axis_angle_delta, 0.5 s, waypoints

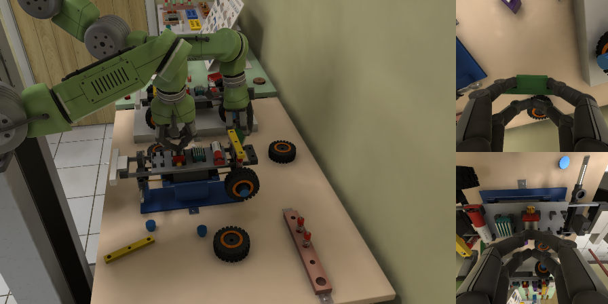R 286 -50 169, 1 30 -95, -100 1 0, 0, tips 19 -7 147, 18 5 145, -18 5 147, -18 -7 146. L 476 90 84, 14 -7 -99, 41 91 0, 44, tips 19 29 146, 18 -30 147, -18 -6 140, -18 6 140. Base. Camera 281 -809 670, 14 80 -58, 99 -17 0

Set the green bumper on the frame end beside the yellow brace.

right position: 0.1 -0.1 -1.1; rotation: 0.71 0.63 0.31 0.6; thumb: 0.0 0.8 -0.3; index: 0.0 -1.0 -0.3; middle: 0.0 -1.0 -0.4; ring: 0.0 1.0 -0.4
left position: 4.2 -10.0 6.5; rotation: 0.01 0.03 1.00 17.7; gripper: 2.9; thumb: 0.0 -2.6 -0.9; index: 0.0 3.7 -1.4; middle: 0.0 0.8 -0.5; ring: 0.0 -0.8 -0.5
base: 0.0 0.0 0.0
